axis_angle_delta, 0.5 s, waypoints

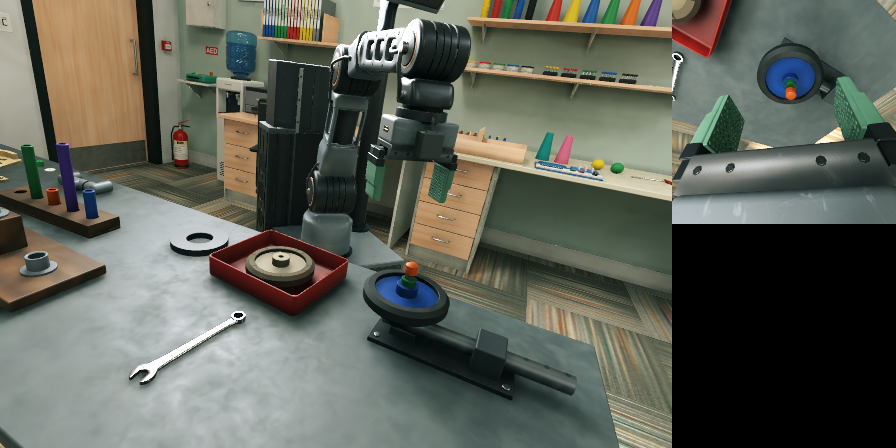R 480 -84 216, 1 0 -100, 19 98 0, 94. Base. Camera 905 -419 366, -82 43 -38, 42 90 11

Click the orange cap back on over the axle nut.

done
